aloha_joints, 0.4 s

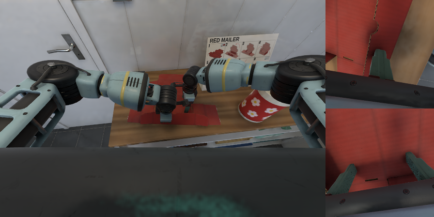R joints 108 22 -115 79 92 -64 -33, 539 -135 15, 0 -1 -100, 100 0 0, 100. L joints 104 10 -105 101 68 -76 5, 430 -13 50, 19 0 -98, -98 1 -19, 0. Torso joints 452. Base. Head 0 57. Camera 154 0 553, 54 0 -84, 0 -100 0
[1.808, 0.180, -1.840, 1.761, 1.185, -1.327, 0.089, 0.00, 1.880, 0.378, -2.008, 1.377, 1.601, -1.118, -0.570, 0.91, 0.452, 0.000, 0.000, 0.000, 0.001, 1.000]

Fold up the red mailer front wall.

[1.815, 0.286, -1.817, 2.005, 1.261, -1.385, 0.182, 0.14, 1.857, 0.368, -2.022, 1.366, 1.581, -1.095, -0.568, 0.91, 0.452, 0.000, 0.000, 0.000, 0.001, 1.000]
